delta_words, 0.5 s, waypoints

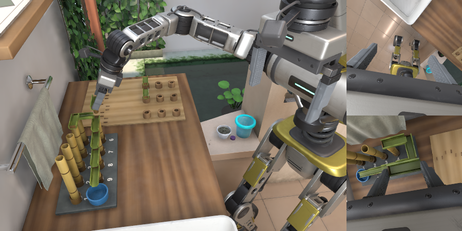R -254 522 720, -47 88 -5, -11 0 99, 67. L 176 268 374, 0 100 0, -53 0 85, 110. Base. Camera 748, -1 64 77, 100 2 0

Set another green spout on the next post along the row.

R left 61 up 7 near 86 ccw 1 close 13 L right 0 tipaway 0 B500500500
